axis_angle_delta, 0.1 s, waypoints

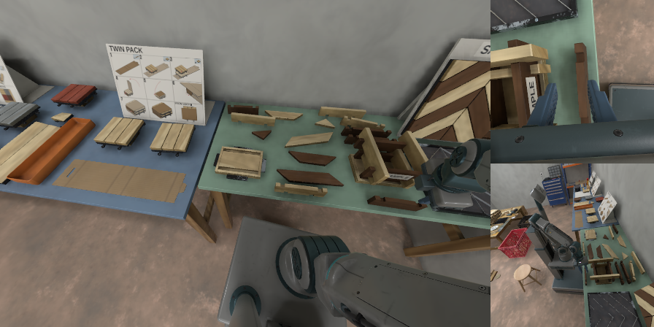R 304 -276 916, 23 -34 -91, -97 -9 -21, 36. Base. Camera -8 168 1349, 54 14 -83, 25 -97 0

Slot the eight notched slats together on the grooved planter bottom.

position: 0.0 0.0 -1.6; rotation: -0.53 0.06 -0.84 0.3
base: 0.0 0.0 0.0
